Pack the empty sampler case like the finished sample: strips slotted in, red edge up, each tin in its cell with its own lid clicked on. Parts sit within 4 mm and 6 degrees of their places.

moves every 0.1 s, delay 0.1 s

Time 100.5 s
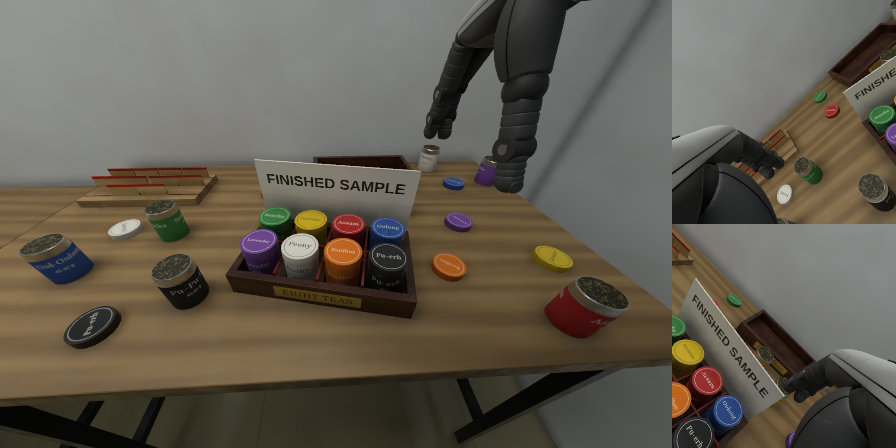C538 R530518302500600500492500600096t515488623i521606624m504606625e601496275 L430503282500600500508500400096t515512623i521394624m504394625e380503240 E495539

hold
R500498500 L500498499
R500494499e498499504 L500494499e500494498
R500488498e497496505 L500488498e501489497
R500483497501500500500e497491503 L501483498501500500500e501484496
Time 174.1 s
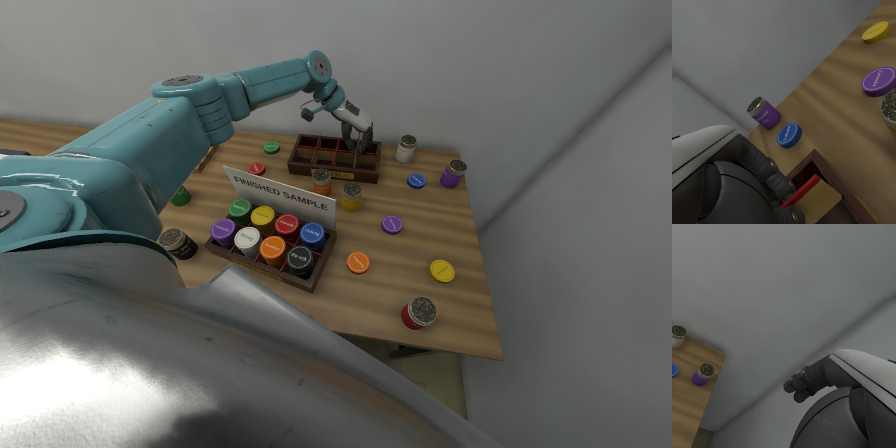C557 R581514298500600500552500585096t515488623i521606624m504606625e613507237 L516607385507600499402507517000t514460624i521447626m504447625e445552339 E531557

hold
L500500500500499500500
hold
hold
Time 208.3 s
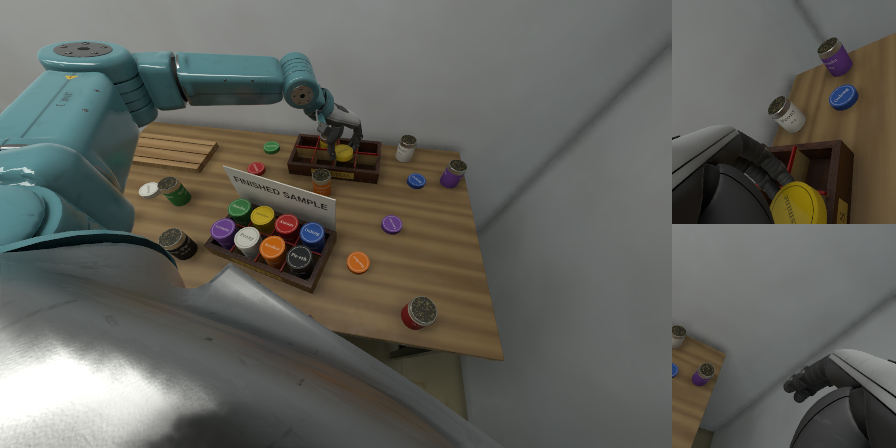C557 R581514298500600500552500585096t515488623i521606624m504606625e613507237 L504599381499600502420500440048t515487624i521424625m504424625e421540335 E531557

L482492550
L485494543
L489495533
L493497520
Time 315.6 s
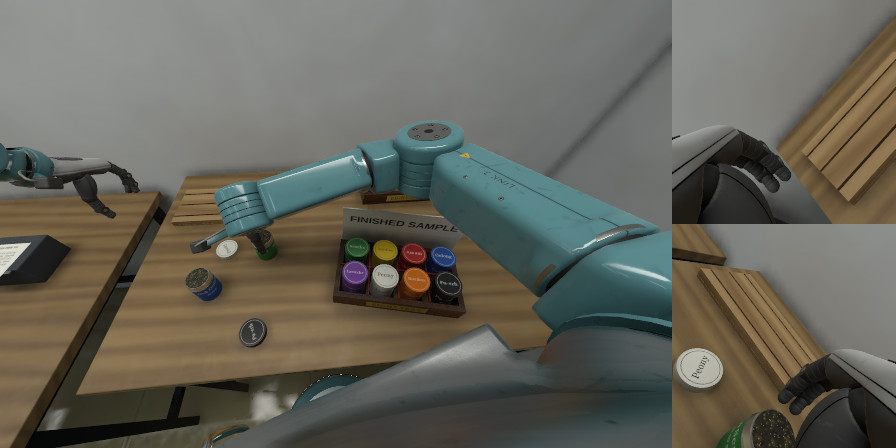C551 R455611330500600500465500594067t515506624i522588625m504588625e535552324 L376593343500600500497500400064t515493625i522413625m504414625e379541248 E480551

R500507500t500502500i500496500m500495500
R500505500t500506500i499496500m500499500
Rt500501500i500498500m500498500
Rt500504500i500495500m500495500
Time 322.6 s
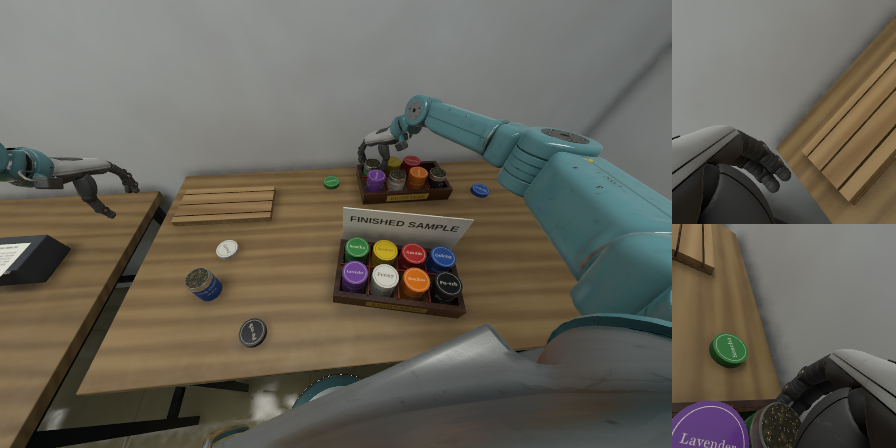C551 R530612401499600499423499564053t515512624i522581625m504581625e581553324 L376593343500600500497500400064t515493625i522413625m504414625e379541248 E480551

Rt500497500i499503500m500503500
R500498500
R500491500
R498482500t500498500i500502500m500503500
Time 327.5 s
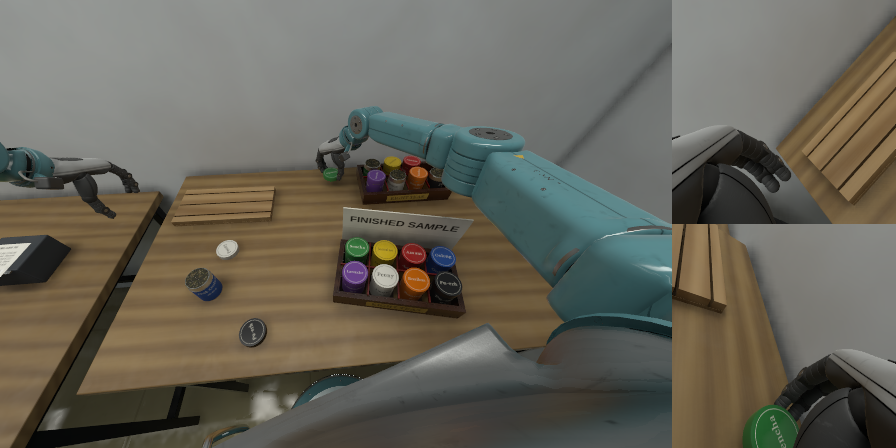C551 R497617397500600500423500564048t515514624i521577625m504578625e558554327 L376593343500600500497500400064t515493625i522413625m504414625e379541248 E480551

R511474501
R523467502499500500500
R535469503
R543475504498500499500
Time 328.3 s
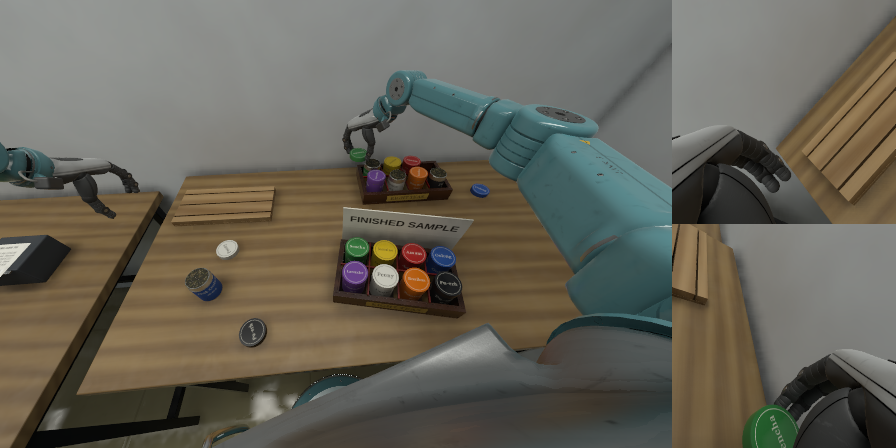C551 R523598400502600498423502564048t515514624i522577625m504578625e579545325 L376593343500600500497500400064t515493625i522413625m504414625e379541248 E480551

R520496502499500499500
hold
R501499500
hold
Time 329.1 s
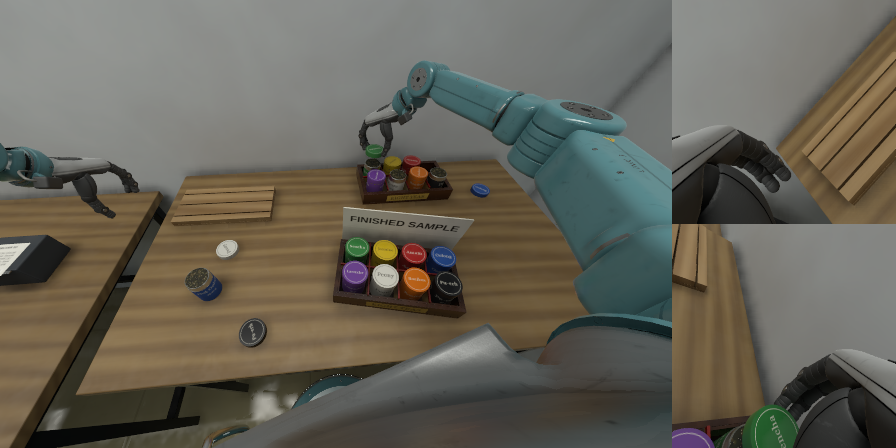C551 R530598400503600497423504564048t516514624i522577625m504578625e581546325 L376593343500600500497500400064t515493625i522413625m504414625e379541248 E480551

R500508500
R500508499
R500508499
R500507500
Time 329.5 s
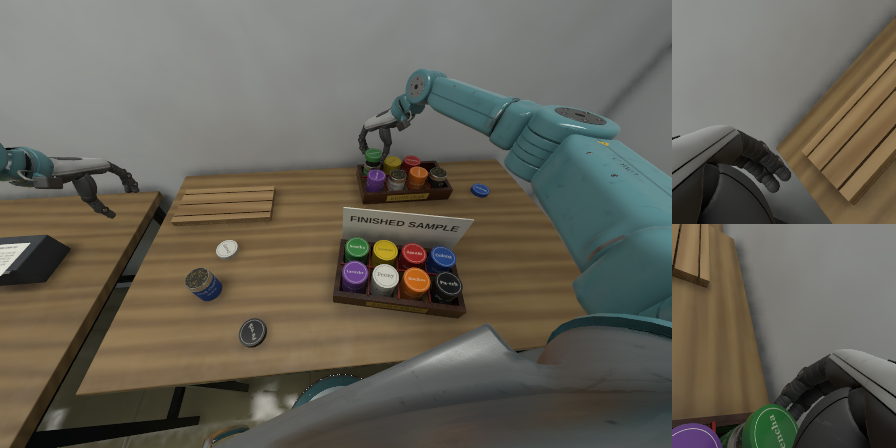C551 R530601400502600497423504564048t516514624i522578625m504578625e581547325 L376593343500600500497500400064t515493625i522413625m504414625e379541248 E480551

R500506500
R500506500
R501507500
R500507500
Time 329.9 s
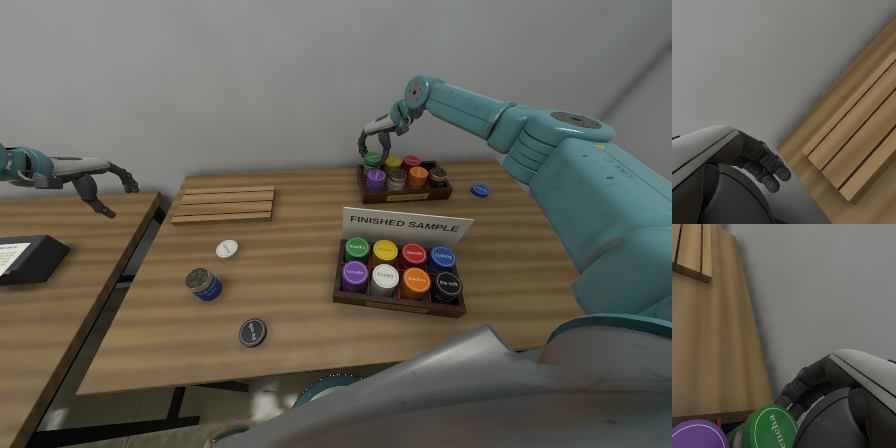C551 R530604400502600497423504564048t516514624i522578625m504578625e580549325 L376593343500600500497500400064t515493625i522413625m504414625e379541248 E480551

R500507500
R500507500t499512499
R500506500
R500504500
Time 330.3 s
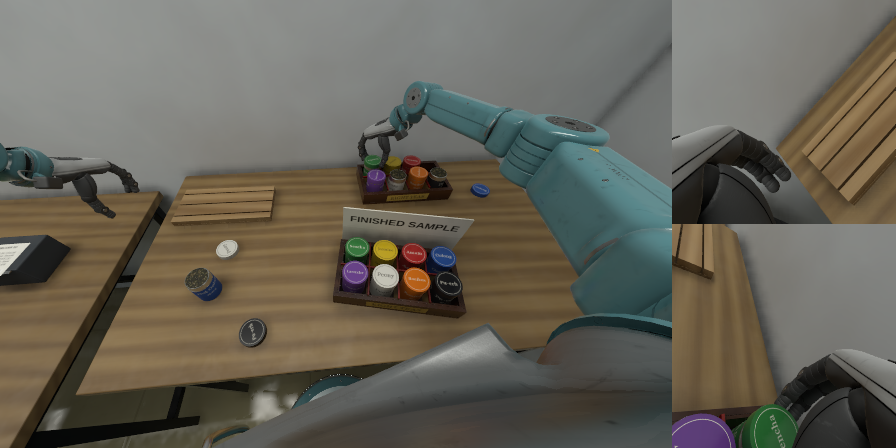C551 R530606400502600497423504564048t516514624i522578625m504578625e580550325 L376593343500600500497500400064t515493625i522413625m504414625e379541248 E480551

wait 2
Rt501511499
hold
R500501500t502520497i499488499m500493499
R500502500t503531492i499481496m500489497
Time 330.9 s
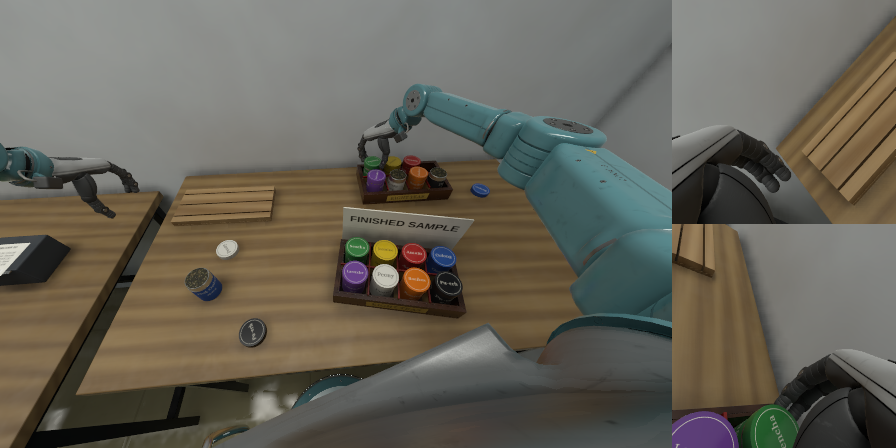C551 R530607400502600497423504564048t515514625i522578625m504578625e580550325 L376593343500600500497500400064t515493625i522413625m504414625e379541248 E480551

R500503500t504536490i499477495m500487497
R500505500t504537489i499476494m500486497
R500507500
R500508500
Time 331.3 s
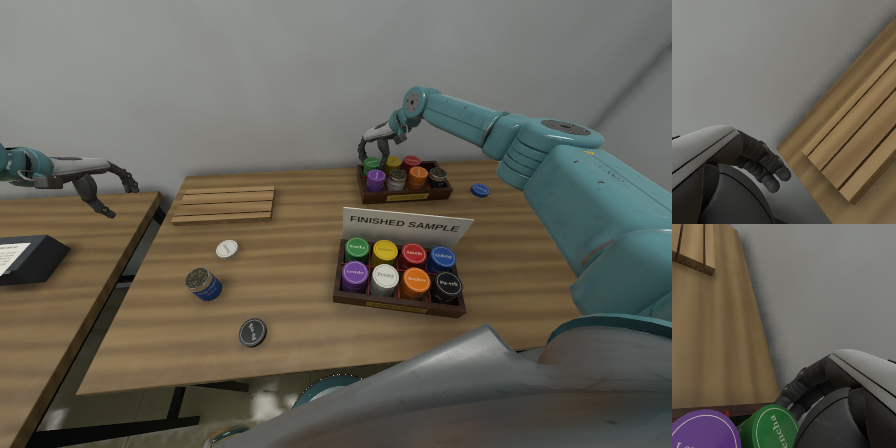C551 R530609400502600497423503564046t515516624i522577625m504577625e579551325 L376593343500600500497500400064t515493625i522413625m504414625e379541248 E480551

R500510499
R500513499
R501514499
hold
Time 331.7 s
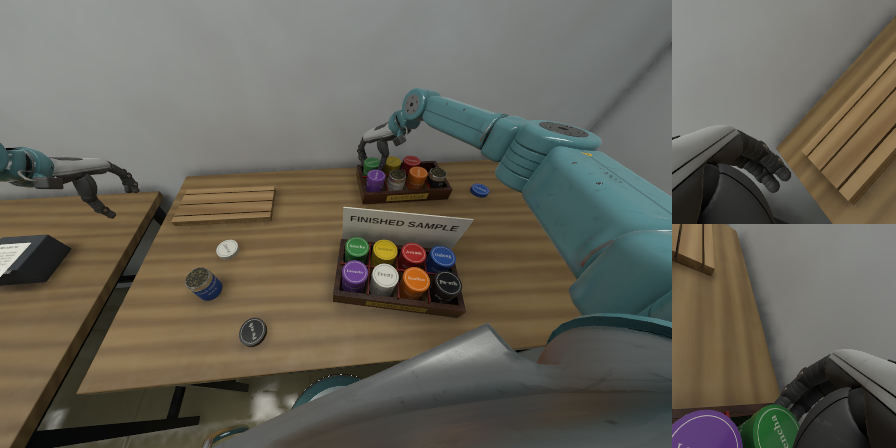C551 R529609401502600498423502564045t516516624i521576625m503577625e579551325 L376593344500600500497500400064t515493625i522413625m504414625e379541249 E480551

R501510499499499499500
R501506499
R501503499
R501499499
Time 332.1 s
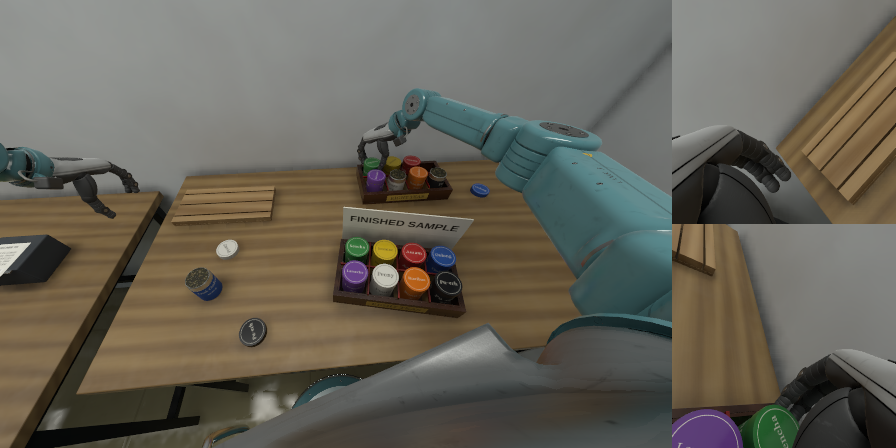C551 R529609401502600498423503564045t516516624i521576625m503577625e580551325 L376593343500600500497500400064t515493625i522413625m504414625e379541248 E480551

R501495499
R501492500
R500492500
R500495500
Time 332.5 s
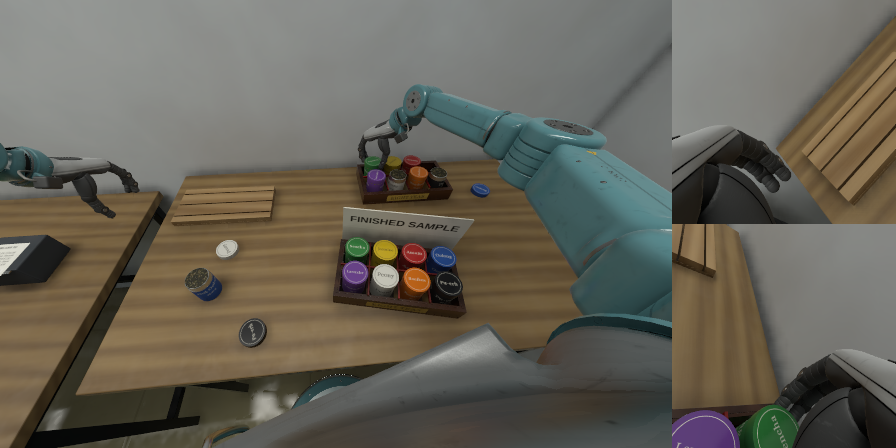C551 R530607400502600497423504563045t516516624i521576625m503577625e580551324 L376593343500600500497500400064t515493625i522413625m504414625e379541248 E480551

hold
hold
hold
R500501500501500500500
R500502500502500501500
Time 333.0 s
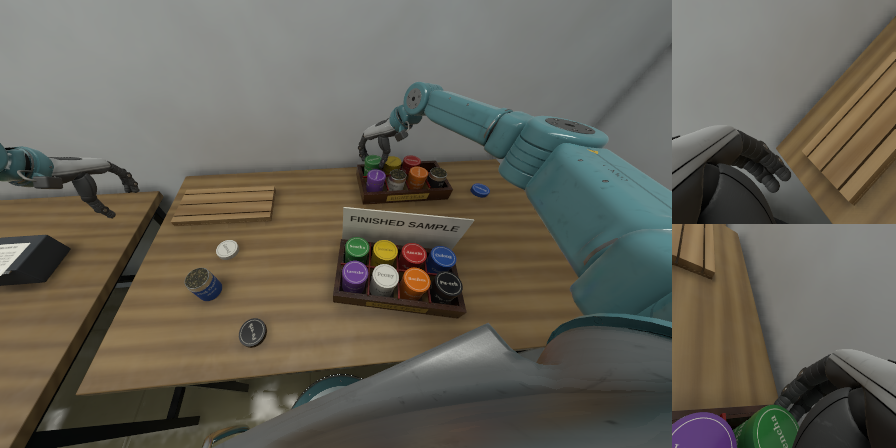C551 R530606400502600498423503563045t516516624i521576625m503577625e580550324 L376593343500600500497500400064t515493625i522413625m504414625e379541248 E480551

R500503500502500502500
R500503500502500502500t501528494i499483497m501490498e504499498
R500504500t500510499i500494499m500496499
R500504500t500499500i500501500m500501500
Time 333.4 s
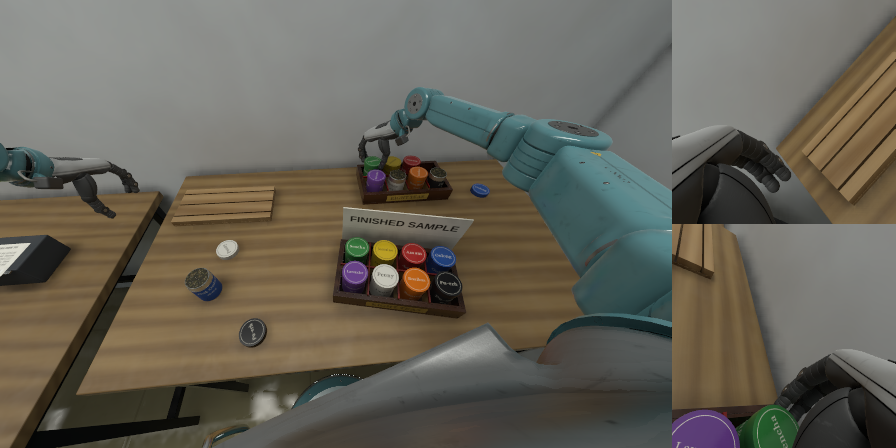C551 R530608400500600500423500563046t516515625i521577625m504577625e582551324 L376593344500600500497500400064t515493625i522413625m504414625e379541248 E480551

R500504500t500499500i500501500m500501500
Rt500499500i500502500m500502500
Rt500499500i500502500m500502500
Rt500495500i500505500m500506500
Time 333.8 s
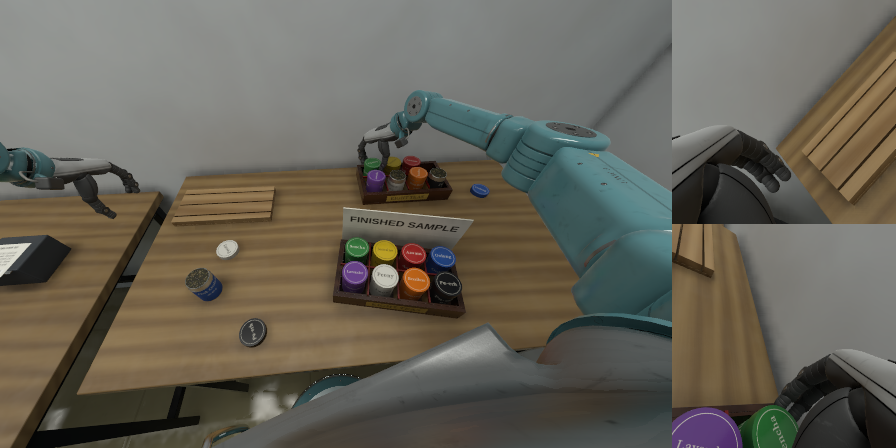C551 R530609400500600500423500563051t516513625i522579625m503579625e581551324 L376594344500600500497500400064t515493625i522413625m504414625e379541248 E480551

Rt499491499i500509500m500509500
Rt499494500i500506500m500506500
Rt499498500m501502500
hold
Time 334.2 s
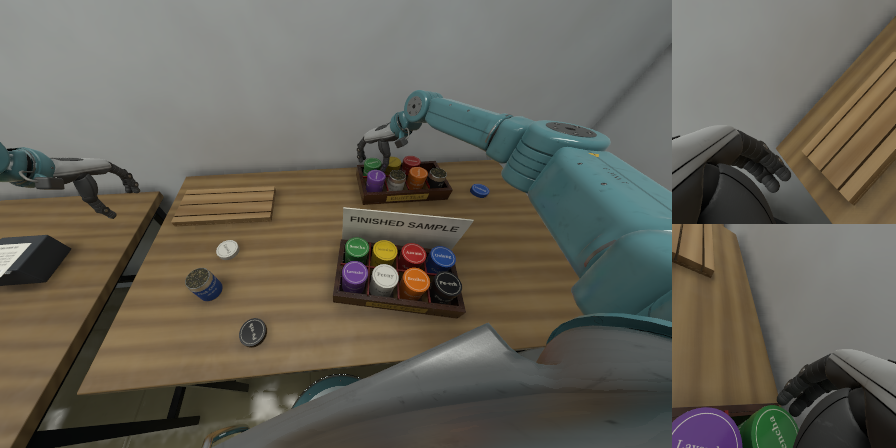C551 R530609400500600500423500563065t515506624i522586625m504587626e581551324 L376594344500600500497500400064t515493625i522413625m504414625e379541248 E480551

R500501500
Rt500501500
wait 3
R500489500
R498478498t500498500i499502500m500502500
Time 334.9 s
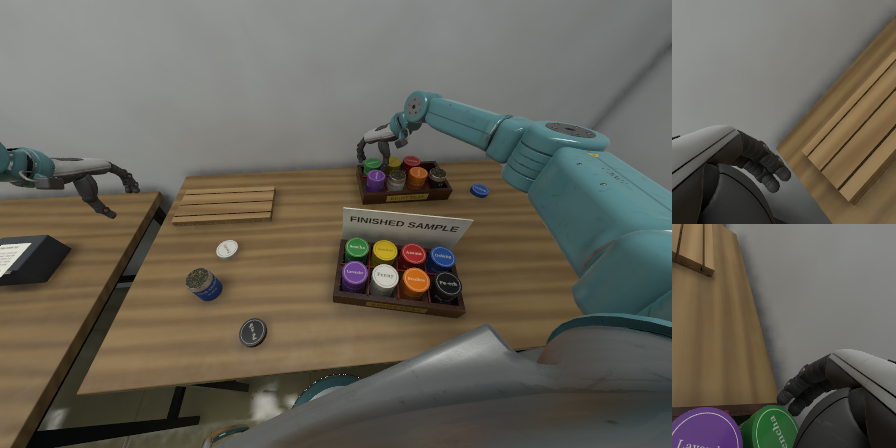C551 R530609400500600500423500563064t515507624i522586625m504586626e581551324 L376594344500600500497500400064t515493625i522413625m504414625e379541248 E480551

R489469490500499500500
R479470480500497500500
R469479471500495500500
R464491465500495500500
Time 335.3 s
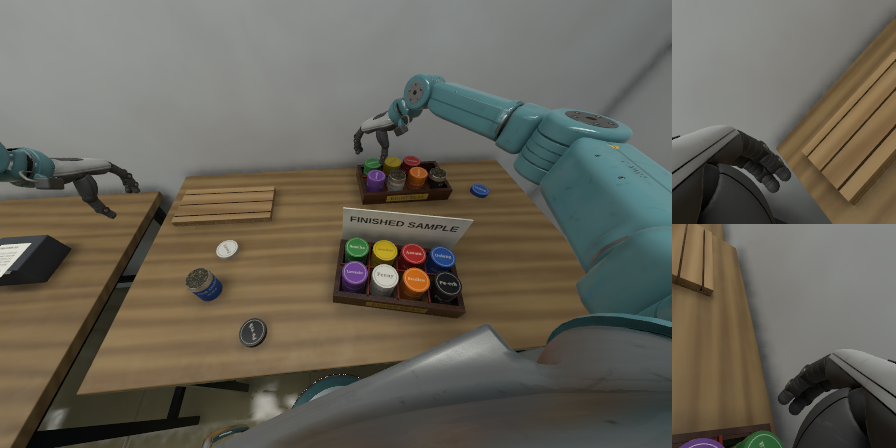C551 R524597395500600501421500561068t515505625i521588625m504588626e585546323 L376594344500600500497500400064t515493625i522413625m504414625e379541248 E480551

R460497462500494500500e502495500
R460498462499494500500e497494502
R460498462499494500500e493496503
R460498462499494500500e491498503
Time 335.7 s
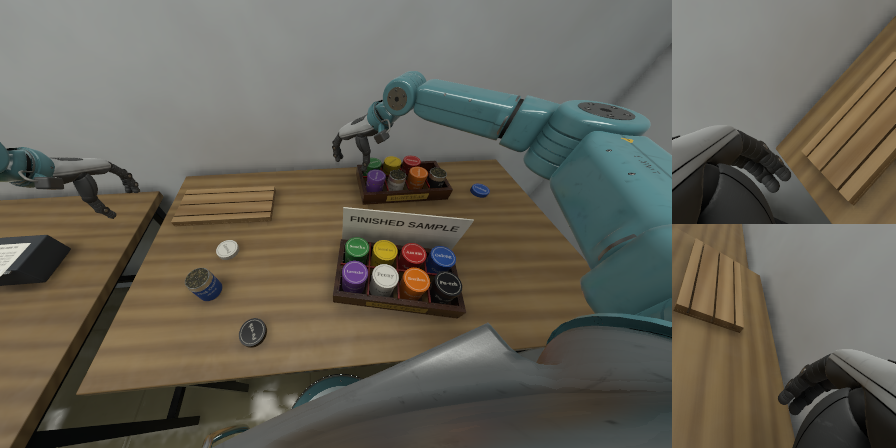C551 R508595379501600501416500555068t515505624i521588625m504588626e585544324 L376593343500600500497500400064t515493625i522413625m504414625e379541248 E480551

R460498462500494501500e487499505
R460498463500494501500e485500505
R460498463500494500500e480499506
R460498462499494500500e477498506
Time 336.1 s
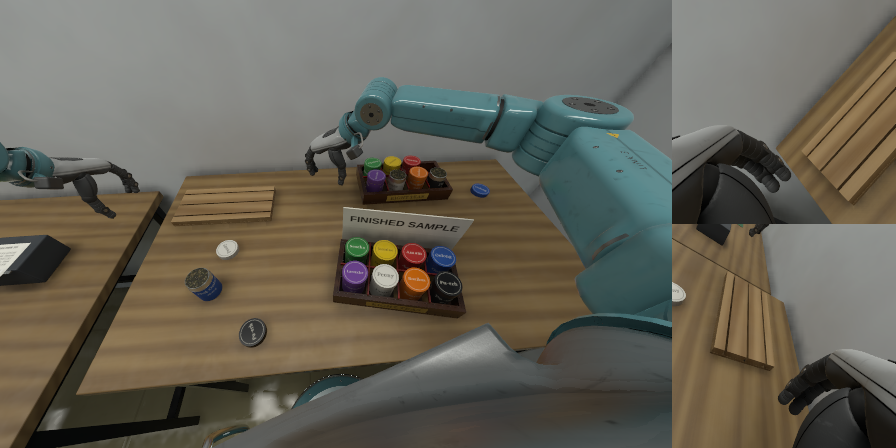C551 R491595363500600501412500547068t515505624i521588625m504588626e578543326 L376593343500600500497500400064t515493625i522413625m504414625e379541248 E480551

R460498462499494500500
R459498462500494500500
R459498463500494500500
R460497462500494500500
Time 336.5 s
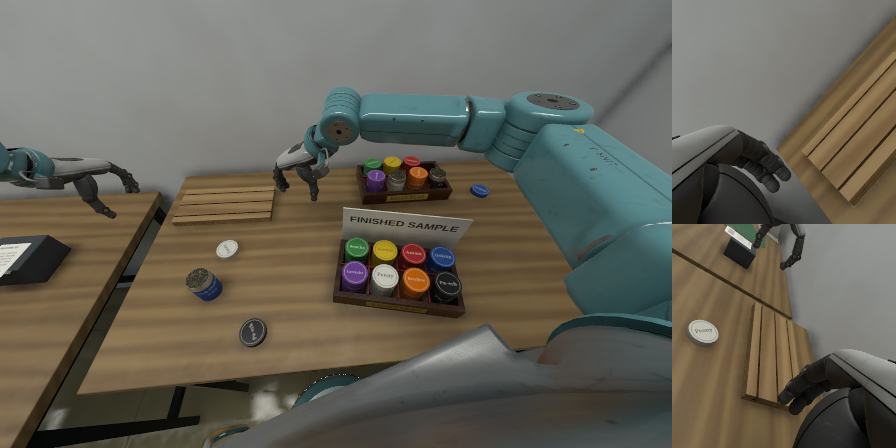C551 R474594348501600501408500540068t515505624i521588625m504588626e566543328 L376594344500600500497500400064t515493625i522413625m504414625e379541248 E480551

R461497462500494501500e466498502
R460498462500494501500e464496501
R460498463500494500500
R460498463500494500500
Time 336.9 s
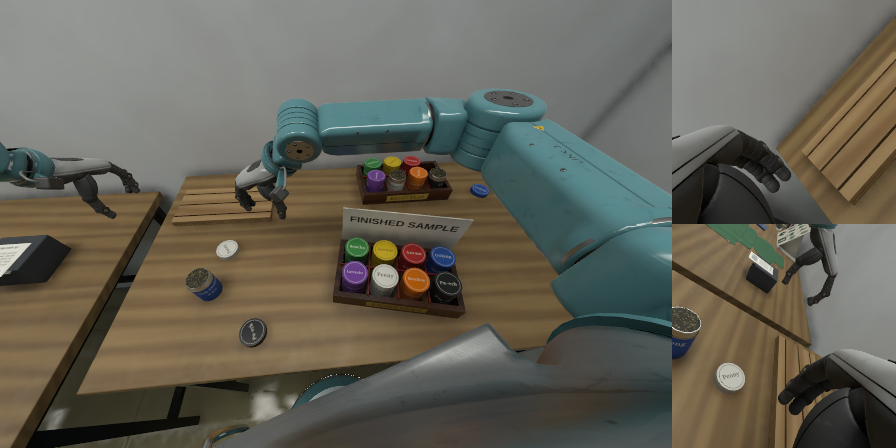C551 R457593332500600501405500532068t515505624i521588625m504588626e551542328 L376593343500600500497500400064t515493625i522413625m504414625e379541248 E480551

R460497463500494500500
R460498462500494500500
R460499462500494501500
R461503463500494501500e461501486
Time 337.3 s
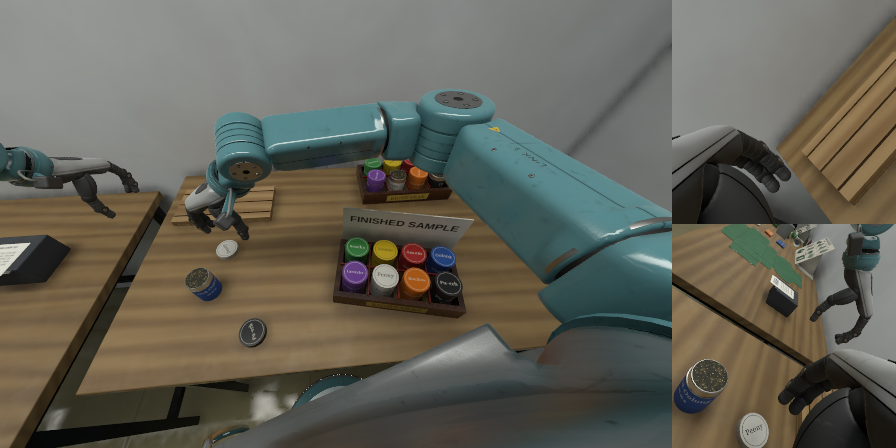C551 R443592318501600501403500524068t515505624i521588625m504588626e538542326 L376593343500600500497500400064t515493625i522413625m504414625e379541248 E480551

R467514469500495500500e466505485
R475524476500496500500
R485528486
R494524494
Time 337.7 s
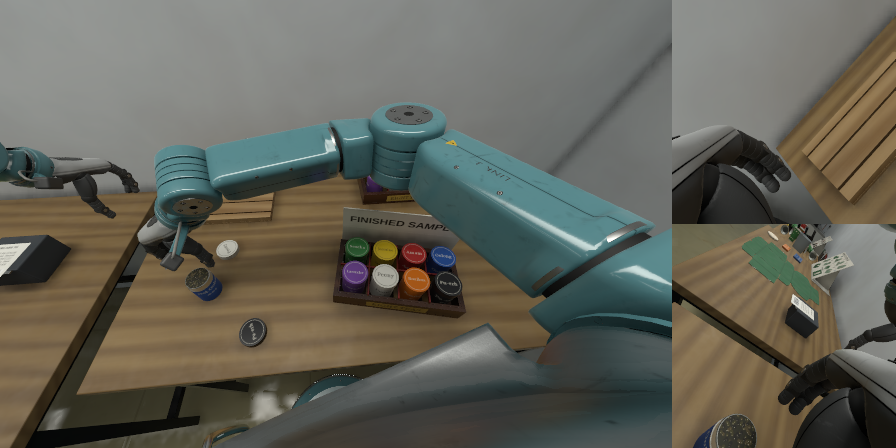C551 R429597305501600500401501517068t515505624i521588625m504588626e523545320 L376593344500600500497500400064t515493625i522413625m504414625e379541248 E480551

R499514499
hold
hold
hold
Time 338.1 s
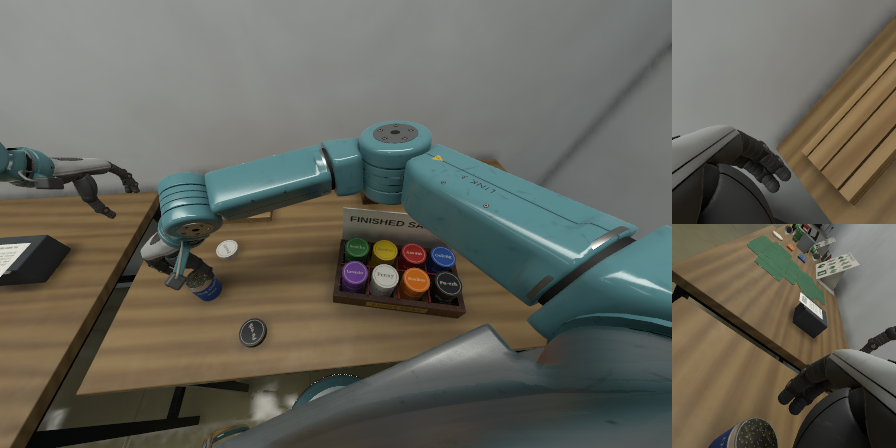C551 R427604303500600500401500517068t515505624i521588625m504588626e521549318 L376593343500600500497500400064t515493625i522413625m504414625e379541248 E480551

hold
hold
R500499500
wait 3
R500504500
R500508500e500509499
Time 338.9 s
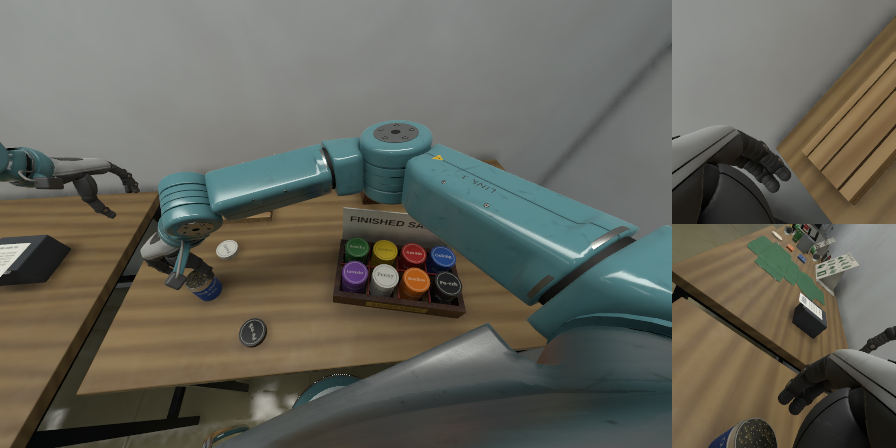C551 R427604303500600500401500517068t515505624i521588625m504588626e521549318 L376593343500600500497500400064t515493625i522413625m504414625e379541248 E480551

R499510499e501514498
R499509499e501514497
R500509500
R500510500
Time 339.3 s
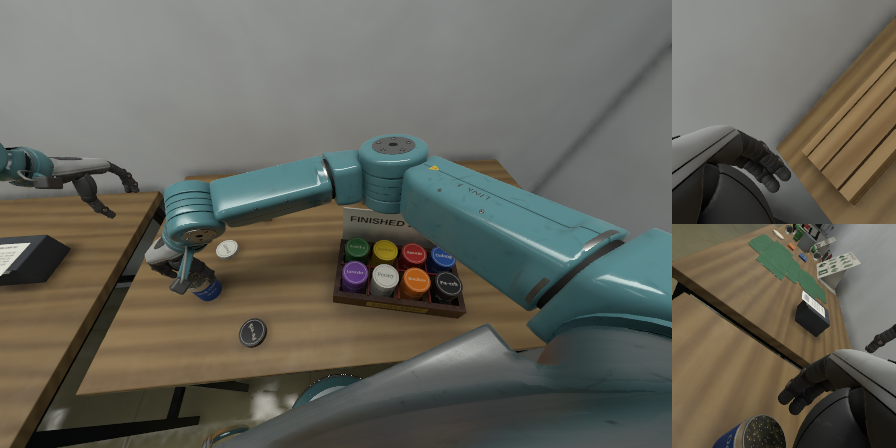C551 R427607303500600500401500517068t515505624i521588625m504588626e522553317 L376593343500600500497500400064t515493625i522413625m504414625e379541248 E480551

R500510500
R500510500t500503500i500497500m500497500
R500509500t500508500i500491500m500492500
R500509500t500512500i500488500m500488500
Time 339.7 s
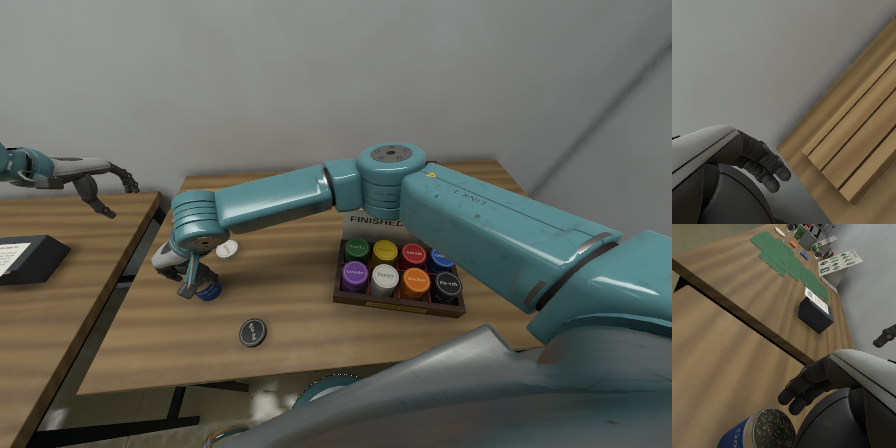C551 R427612303500600500401500517062t515508625i521585625m504585626e522557317 L376593343500600500497500400064t515493625i522413625m504414625e379541248 E480551

Rt500503500i500498500m500499500
Rt500508499i500495500m500498499
R500500500t500499500i500499500m500499500
Rt500506499i500494499m500495499
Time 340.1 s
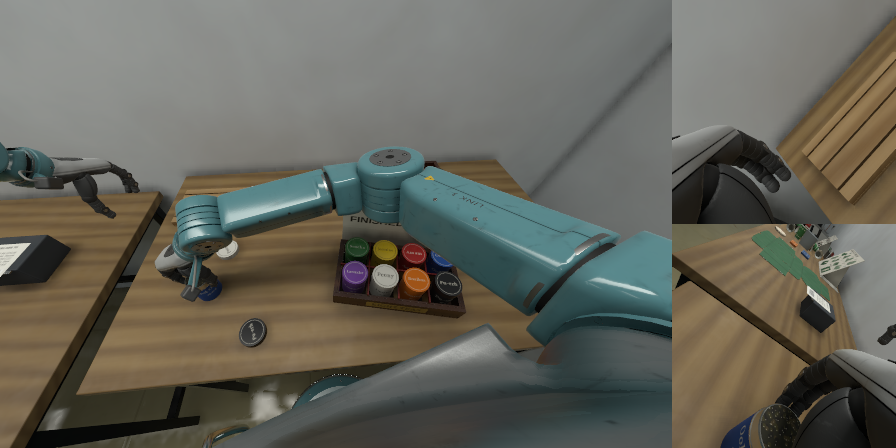C551 R427613303500600500401500516049t515515624i521579625m504580625e522557316 L376593343500600500497500400064t515493625i522413625m504414625e379541248 E480551

Rt501511499i500491499m500494499
R500499500t501516498i500489499m500494499
R500494500
R500489500t501516497i500489498m500493499
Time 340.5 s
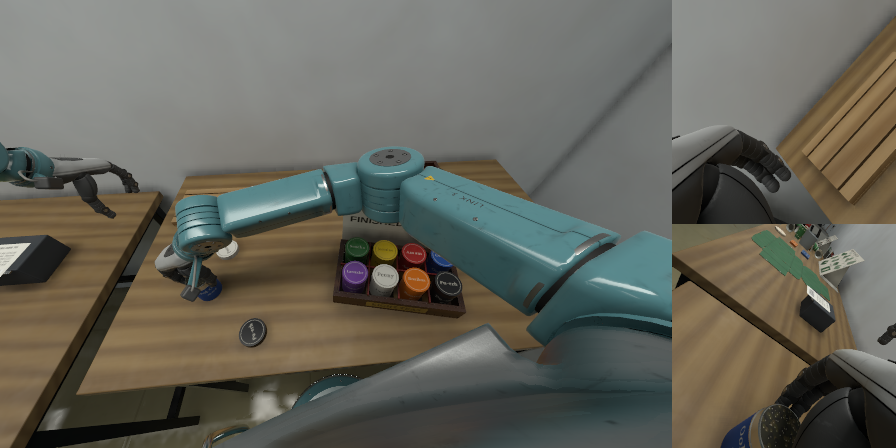C551 R427612303500600500401500517045t515516624i521576625m504577625e522557316 L376593343500600500497500400064t515493625i522413625m504414625e379541248 E480551

R500486500t501514498i500490498m500494499
R500485500t500512498i500492499m500495499
R500485500t500510499i499494500m500496500
R500487500t500509499m500497500
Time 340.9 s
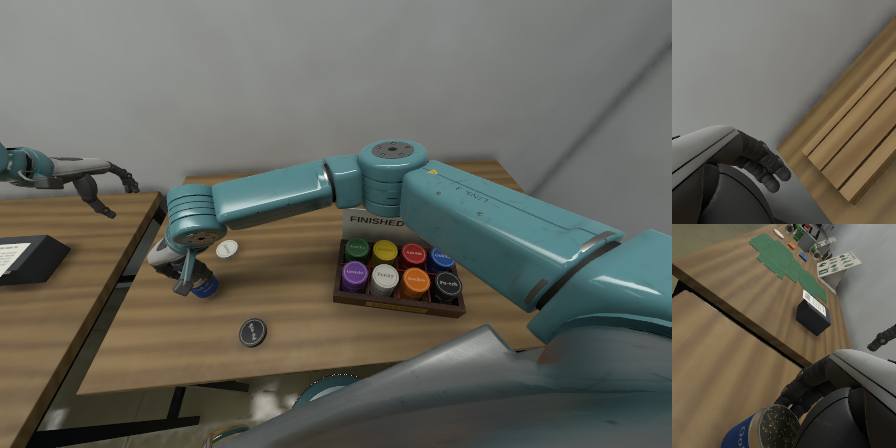C551 R427607303500600500401500517045t515515624i521576625m504576625e522555317 L376593343500600500497500400064t515493625i522413625m504414625e379541248 E480551

R500492500t501508499i500495499
Rt501507499m500497499
Rt500505499i500497499
Rt500505500m500498500
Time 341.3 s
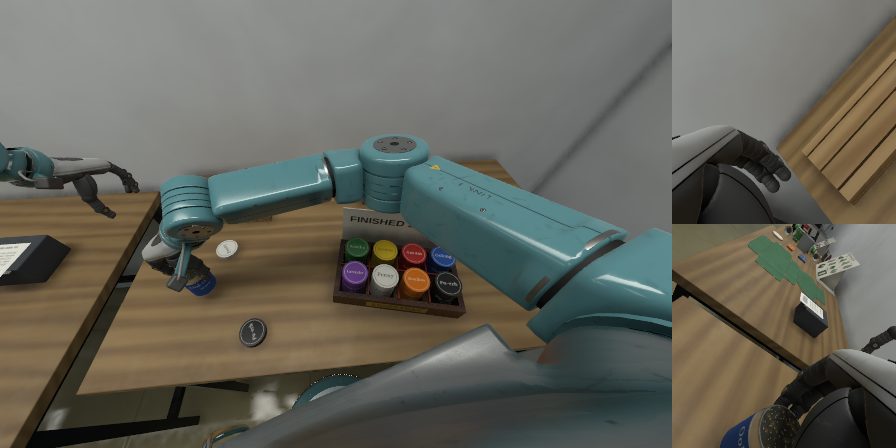C551 R427604303500600500401500517046t515515624i521576625m504576625e522553318 L376593343500600500497500400064t515493625i522413625m504414625e379541248 E480551

Rt500508500i499496500m500498500
R500493500t501510499i500495499m500497499
R501482500
R505469503t500509499i500494499m500496499e505481506
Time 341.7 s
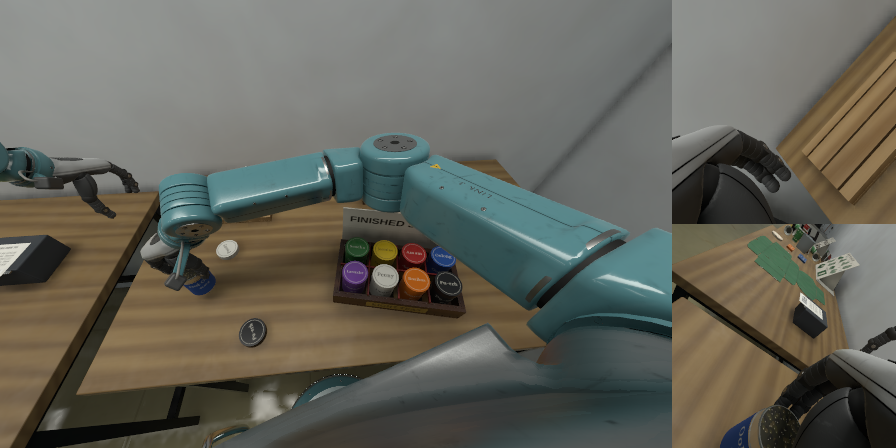C551 R427603303500600500401500517046t516515625i521576625m504576625e522553318 L376593343500600500497500400064t515493625i522413625m504414625e379541248 E480551

R512459508499501500500t500508499e512475510
R521460515499506500500
R530471520500513500500
R537484525500518499500i500495500
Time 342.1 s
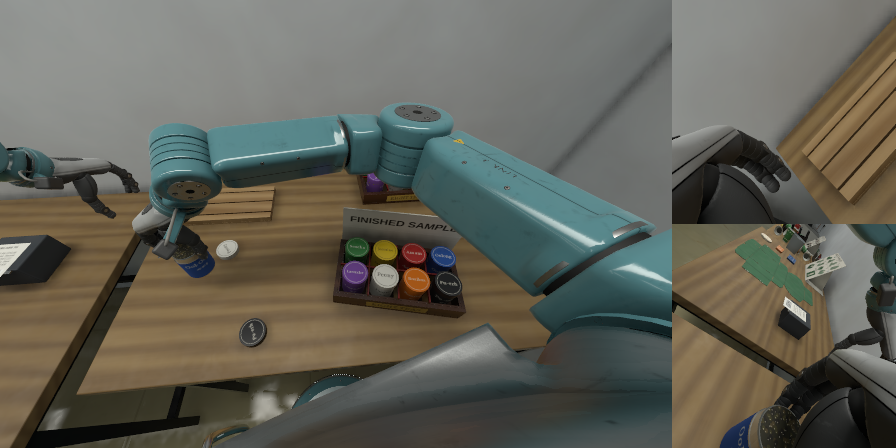C551 R435587308500600500403500525046t515515624i521576625m504576625e529543323 L376593343500600500497500400064t515493625i522413625m504414625e379541248 E480551

R543492529500520499500
R546498531500520499500e542496512
R548500532500519500500e543497509
R548501532500519499500t500507499i499496499m500497499e542498506
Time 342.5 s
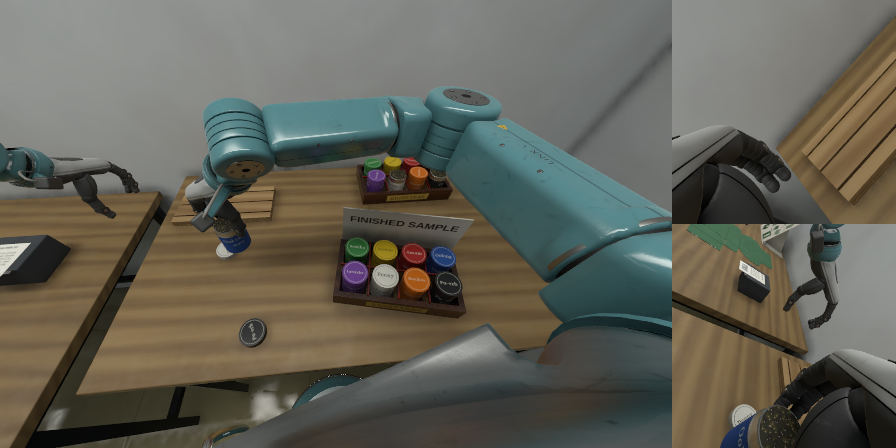C551 R454584321500600500414500551046t515515624i521576626m504576625e546541328 L376593343500600500497500400064t515493625i522413625m504414625e379541248 E480551

R548500532499519499500e540499503
R547501532499519499500e539499501
R547500532500519499500t500509499e538499499
R547500532500519499500t500510499i500495500e538499497
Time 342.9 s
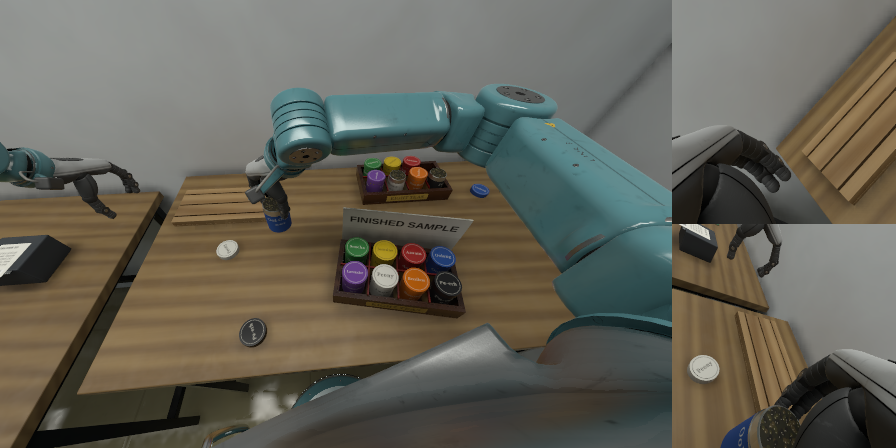C551 R474585335500600499432501573046t515515624i520576625m504576625e563541328 L376594344500600500497500400064t515493625i522413625m504414625e379541248 E480551

R547500532500519499500t500511499m501497500e537499496
R548500532500519499500e535499494
R548500532500519499500t500509499i500494499e534499492
R547499532500519499500t500507499i500494499e531498491
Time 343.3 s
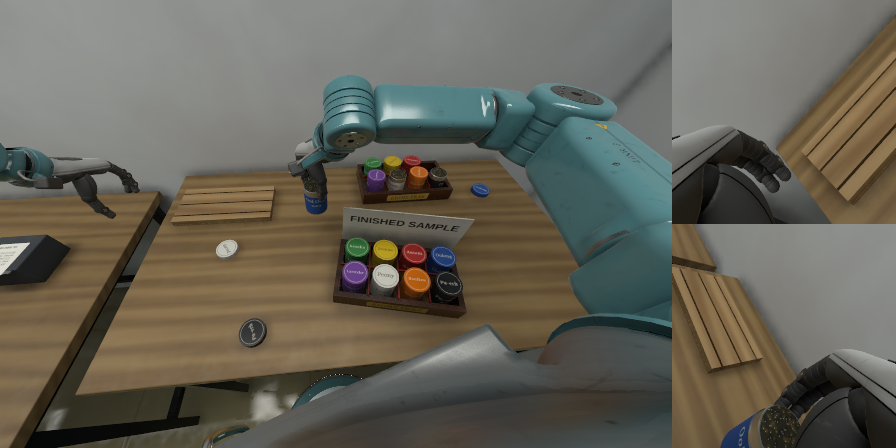C551 R494584348501600499454501589046t515515624i521576626m505577626e579541326 L376593343500600500497500400064t515493625i522413625m504414625e379541248 E480551

R547500532500519499500t500506499i500495499e529498490
R547500532500519500500i500496499m500497499e528499489
R547500532500519500500e526499489
R548501532500519499500t501508500e522499490
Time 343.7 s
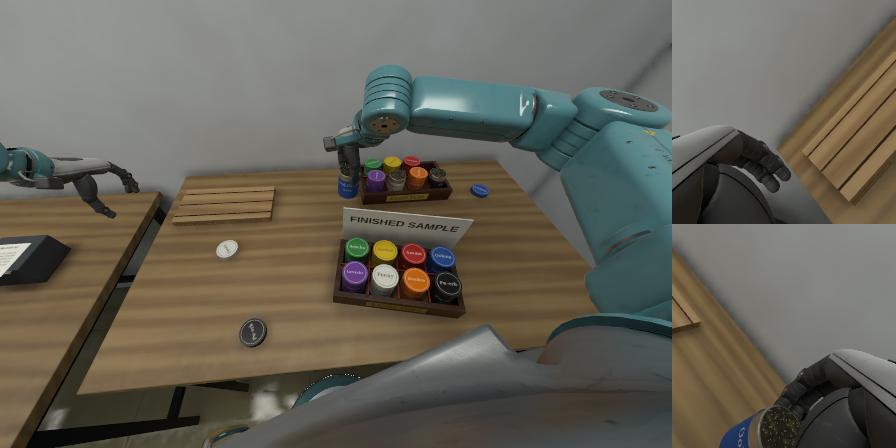C551 R511585360500600499477501597046t515514624i521576625m505576626e588541323 L376594344500600500497500400064t515493625i522413625m504414625e379541248 E480551

R547500532500518499500t501510499
R547499532501519499500i499495499m500497499
R547500532501519499500i499495500
R548500532500519499500t501509499
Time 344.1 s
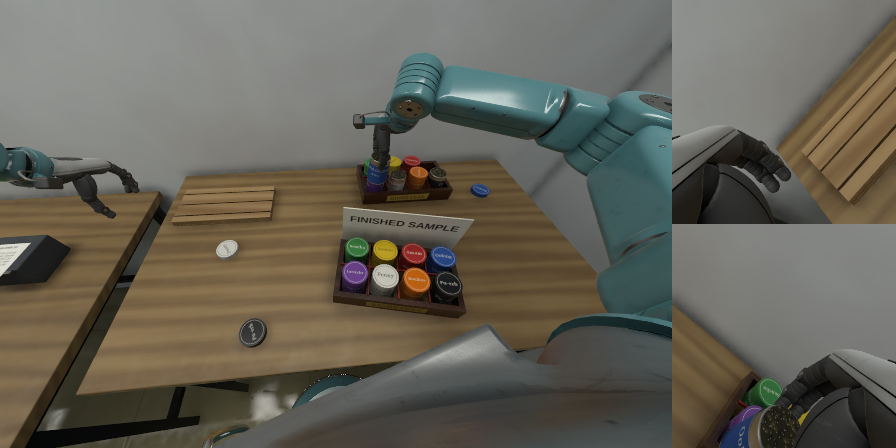C551 R531585373501600499504501600046t515515624i521576625m504576625e596540319 L376593343500600500497500400064t515493625i522413625m504414625e379541248 E480551

R548500532500519499500
R547500532500519500500e506497496
R547500532501519500500t500508499i500495499e502496499
R548499532501519499500t500507499e498498501
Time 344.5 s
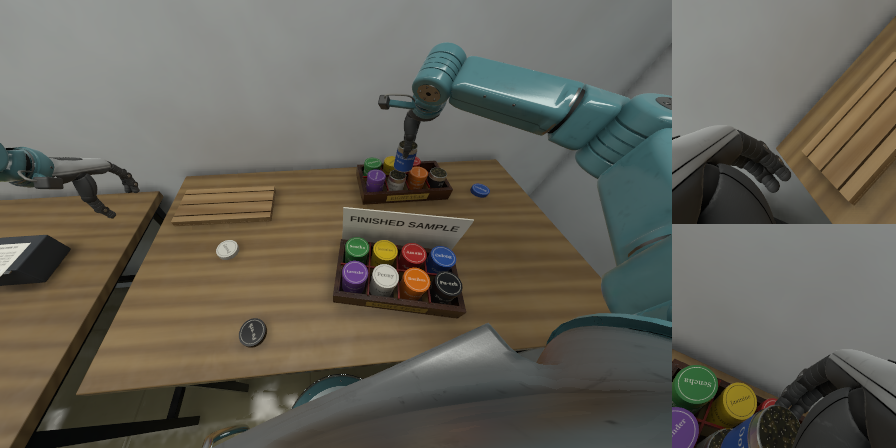C551 R551585387500600498531502595046t516515624i520576626m504576625e599540317 L376593343500600500497500400064t515493625i522413625m504414625e379541248 E480551

R547500531500519499500e494499504
R545501530500519499500
R543504529501518499500t500509499
R533509523501514499500t500510499
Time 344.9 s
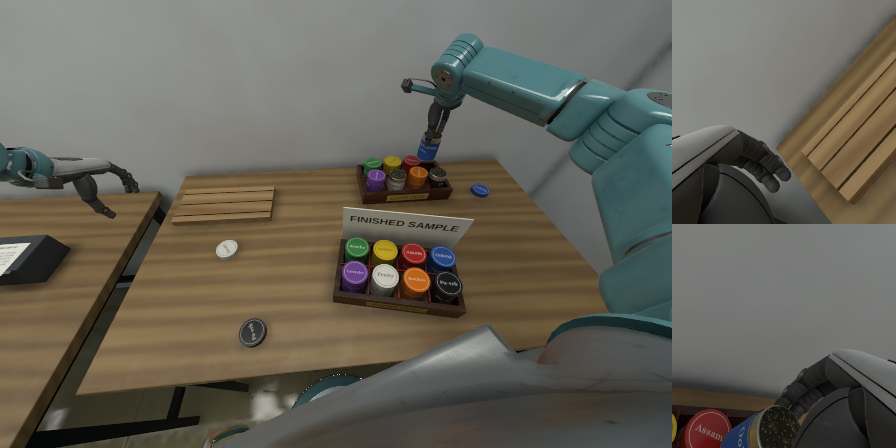C551 R573585401501600497559502581046t515515624i521576625m504576625e596540319 L376593343500600500497500400064t515493625i522413625m504414625e379541248 E480551

R519516514501507499500t500511499i500495499
R508516506
R502509502t501509499
hold
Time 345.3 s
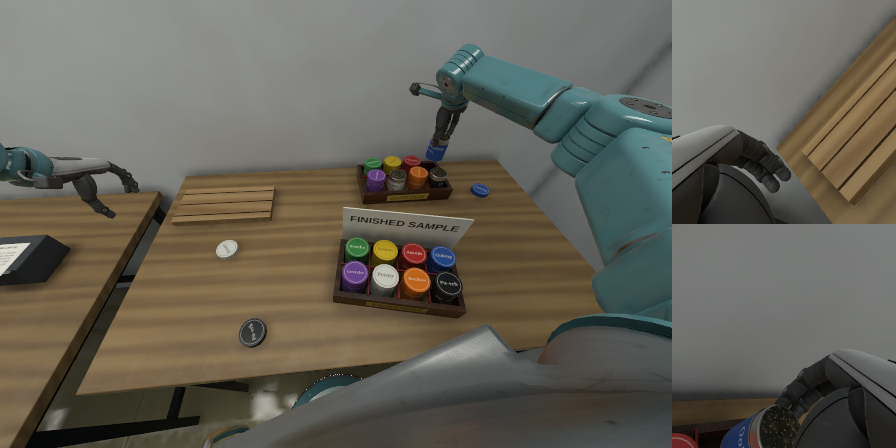C551 R578591405501600498564501577046t515515624i521576625m504576625e593542320 L376593343500600500497500400064t515493625i522413625m504414625e379541248 E480551

hold
R499505501
R499510501500500501500
R499515501
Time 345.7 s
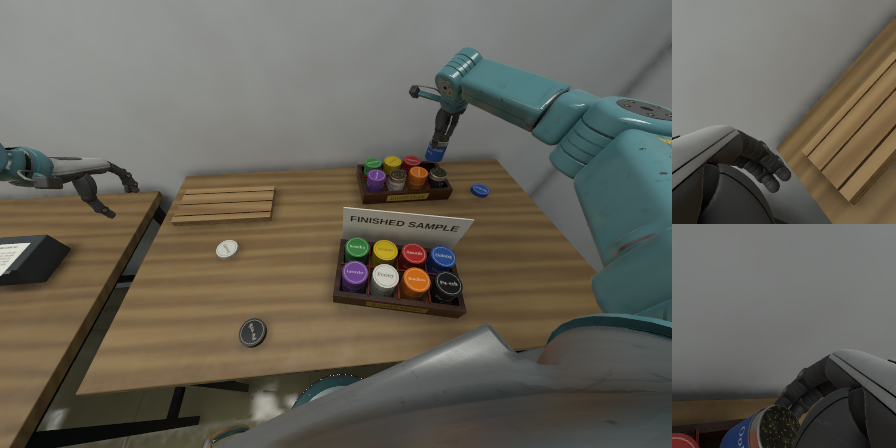C551 R578592405501600498564501577046t516515624i521576625m504576625e593542320 L376593343500600500497500400064t515493625i522413625m504414625e379541248 E480551

R500517501
R500522501
R500525500
R499526500
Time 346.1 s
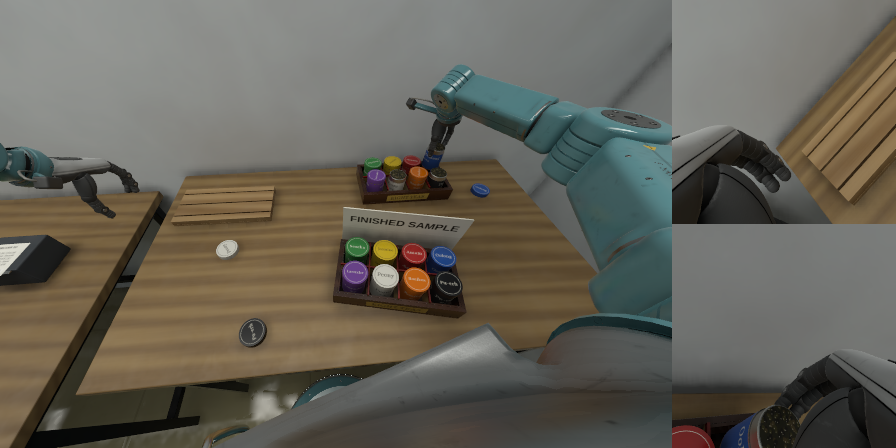C551 R578600406500600498564501577046t516515624i521576625m504576625e592545320 L376593343500600500497500400064t515493625i522413625m504414625e379541248 E480551

R500523500e496506501
R500517500
R500511500t500507500i500496500m500497500
R500509499t500502500i500499500m500499500
